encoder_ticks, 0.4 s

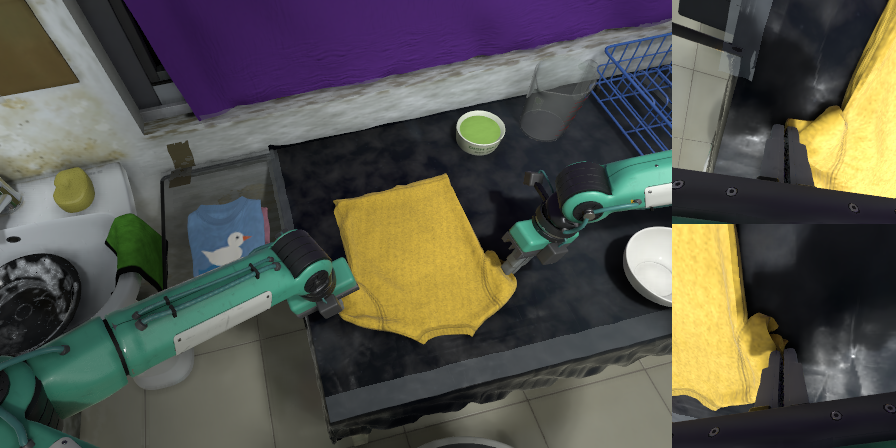R joints 99 46 -122 115 -85 49 58, 493 -157 770, -4 30 -95, 8 -95 -31, 2. L joints 90 48 -110 115 85 -60 -105, 509 175 768, 2 -20 -98, 13 -97 20, 2. Torso joints 540. Base. Camera 205 209 1536, 52 -9 -85, -25 -97 -6
3171,2566,660,3358,1085,2602,2707,2,3075,2591,791,3351,3013,1360,848,2,540,0,0,2048

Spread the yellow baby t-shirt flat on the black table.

3185,2589,653,3385,1048,2588,2823,2,3091,2609,784,3371,3003,1373,918,3,540,0,0,2048
